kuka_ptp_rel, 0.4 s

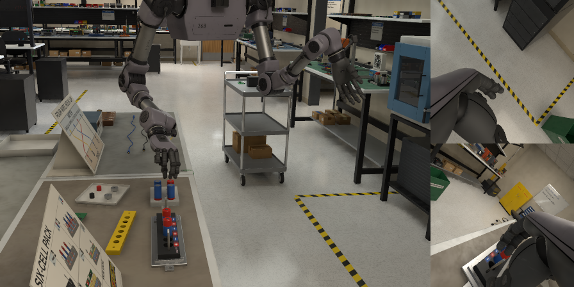R joints -28 11 102 -15 -21 19, 369 -351 135, 31 -15 -94, 95 1 31, 42, tips 15 18 124, 23 75 125, 5 75 125, -11 40 66, -27 38 59. L joints 17 0 114 -20 -106 141, 526 349 388, 81 -4 -59, 45 -61 66, 96, tips 15 12 123, 26 -105 124, 5 -106 125, -16 -106 122, -40 -102 103. Torso joints 766. Base. Camera 1660 -983 672, -81 51 -29, 53 85 2

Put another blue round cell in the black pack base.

R: PTP_REL {A1 -8.58, A2 -2.68, A3 13.72, A4 21.18, A5 -13.96, A6 -46.61}
R: GRIP(42.4)
L: PTP_REL {A1 0.01, A2 0.05, A3 0.01, A4 0.03, A5 -0.02, A6 0.00}
